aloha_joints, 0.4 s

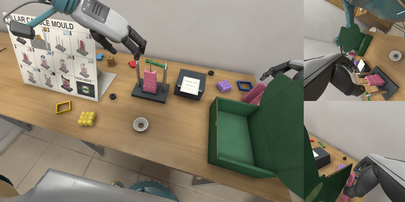R joints 48 49 -8 93 75 -82 15, 566 -330 131, -7 46 -88, 99 15 0, 37, tips 15 11 124, 16 82 125, 6 44 74. L joints 114 61 -75 124 107 -63 -36, 451 152 264, 46 -3 -89, 7 100 0, 54, tips 15 -12 124, 21 -81 125, 4 -82 125. Torso joints 230. Base. Head 12 54. Camera 172 16 454, 58 13 -81, 22 -98 0
[1.990, 1.069, -1.317, 2.164, 1.866, -1.098, -0.635, 0.56, 0.015, -0.012, 0.124, 0.021, -0.081, 0.125, 0.004, -0.082, 0.125, 0.833, 0.851, -0.140, 1.624, 1.318, -1.434, 0.263, 0.38, 0.015, 0.011, 0.124, 0.016, 0.082, 0.125, 0.006, 0.044, 0.074, 0.230, 0.000, 0.000, 0.000, 0.217, 0.939]

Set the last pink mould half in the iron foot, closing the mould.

[1.990, 1.069, -1.317, 2.165, 1.866, -1.098, -0.635, 0.56, 0.015, -0.013, 0.124, 0.021, -0.080, 0.125, 0.004, -0.081, 0.125, 0.793, 0.843, -0.136, 1.619, 1.309, -1.401, 0.239, 0.38, 0.015, 0.013, 0.124, 0.016, 0.081, 0.125, 0.006, 0.044, 0.074, 0.230, 0.000, 0.000, 0.000, 0.217, 0.939]
